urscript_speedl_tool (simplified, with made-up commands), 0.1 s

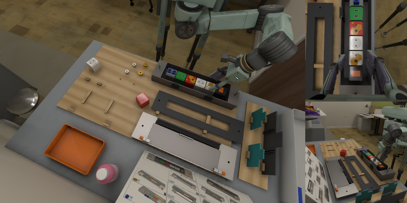R 293 527 347, -32 94 13, 38 0 92, 56. Base. Camera 624, 3 90 42, 100 -4 0

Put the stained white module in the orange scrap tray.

speedl(in_tool([0.000, 0.000, 0.000, 0.00, 0.00, 0.00]), a=5)
rq_move(135)
set_base([0.000, 0.000, 0.00])
